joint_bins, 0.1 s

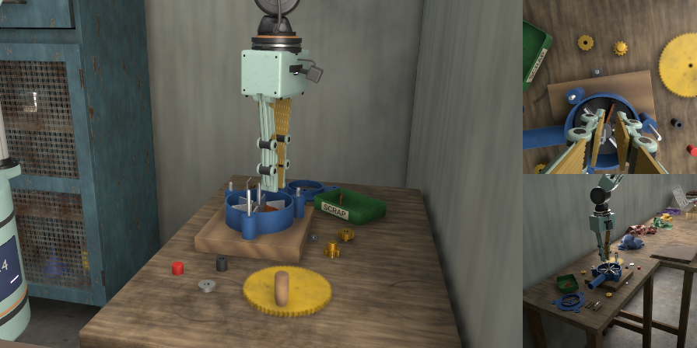R joints -10 29 112 0 40 26, 702 113 130, -1 0 -100, -28 -96 0, 18. Torso joints 30. Base. Camera 877 -734 407, -22 93 -30, 97 23 1

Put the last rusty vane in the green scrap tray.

128 131 128 127 126 142 26 128 128 128 128
